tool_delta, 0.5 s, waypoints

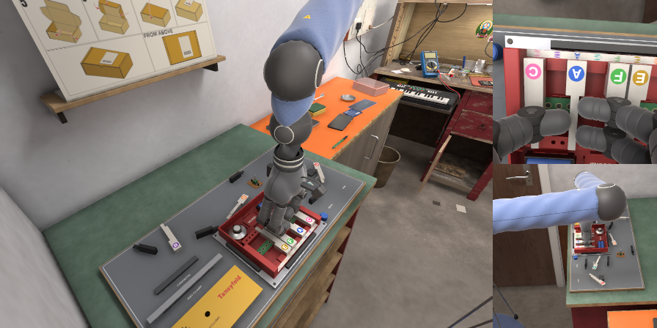R 71 480 395, 0 100 0, -68 0 -74, 4, tips 0 -15 158, 15 12 160, -15 12 160. Camera 524, -3 60 80, 100 4 0

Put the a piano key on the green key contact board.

R500500500500500500512t500495500i500507500m500506500
